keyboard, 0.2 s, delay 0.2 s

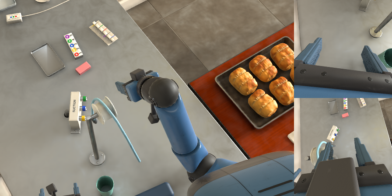R -49 1226 746, -43 70 57, 83 6 55, 53. L -272 1498 506, -21 65 73, 98 8 21, 94. Base. Camera 2426, 0 87 49, 100 0 0

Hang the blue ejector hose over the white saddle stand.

R> d12 r1 w8 z7
